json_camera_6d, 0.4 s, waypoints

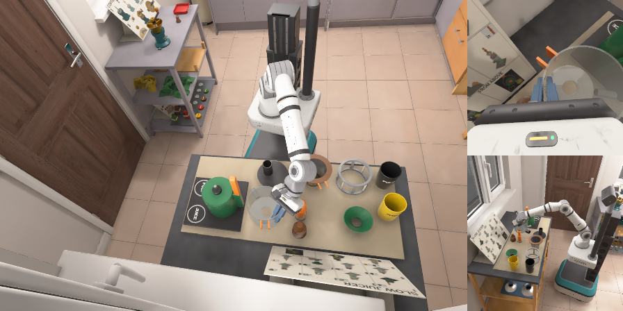R 156 229 1048, -31 80 51, -66 -57 49, 6. Camera 1153, -16 -53 -83
{"arm": {"position": [0.156, 0.229, 1.048], "rotation": [-0.686, 0.184, -0.704, -0.658, -0.571, 0.491], "gripper": 0.006}}

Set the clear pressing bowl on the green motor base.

{"arm": {"position": [0.163, 0.087, 1.052], "rotation": [-0.416, 0.329, -0.848, -0.901, -0.277, 0.334], "gripper": 0.000}}
